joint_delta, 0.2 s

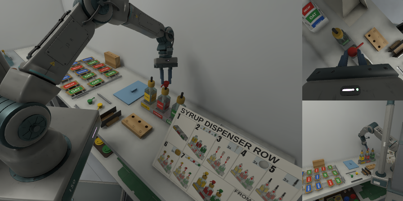R joints -71 54 -31 70 3 76 122, 456 423 227, 13 -43 -90, -97 -26 -1, 28. Torso joints 604. Base. Camera 384 -238 648, 0 77 -64, 100 5 6

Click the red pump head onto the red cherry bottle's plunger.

R507509507501508491496473 T499 B500500500
